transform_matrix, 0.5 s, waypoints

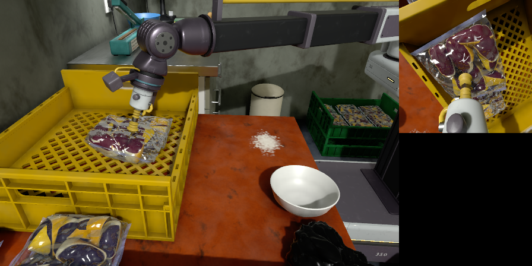R 920 579 169, 32 22 -92, 93 -24 27, 0. Camera 734 1070 462, 7 -86 -51, -100 -8 -1
matrix: 0.164 0.933 0.320 0.920 0.945 -0.241 0.220 0.579 0.283 0.266 -0.922 0.169; gripper: 0.000

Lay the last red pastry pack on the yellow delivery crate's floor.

matrix: 0.206 0.976 0.065 0.952 0.977 -0.209 0.038 0.574 0.051 0.056 -0.997 0.082
